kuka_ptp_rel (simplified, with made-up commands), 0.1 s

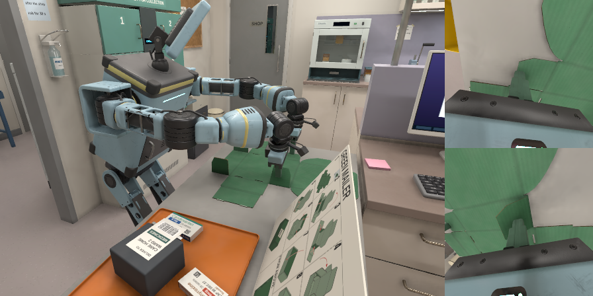R joints 113 18 -91 60 -80 77 -137, 633 -92 41, 2 25 -97, -3 -97 -25, 0. L joints 113 21 -97 57 94 -84 35, 641 185 15, 0 -1 -100, -3 -100 1, 0. Torso joints 429. Base. Camera 767 -943 506, -35 85 -40, 92 38 -1

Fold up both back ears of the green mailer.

R: PTP_REL {A1 -0.43, A2 -0.94, A3 -0.42, A4 -0.86, A5 -0.45, A6 -0.21, A7 0.08}
L: GRIP(0.2)
